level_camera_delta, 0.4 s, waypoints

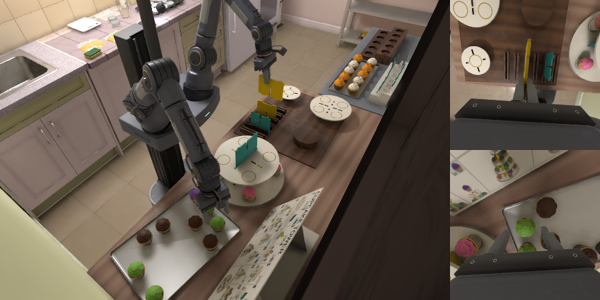R -68 896 521, 9 99 -15, -85 0 -52, 69. L 160 755 1123, 15 98 -10, -59 1 -80, 4. Base. Camera 988, -3 73 68, 100 4 0

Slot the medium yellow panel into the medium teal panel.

R500500500 L453441371500504500496 B500500500
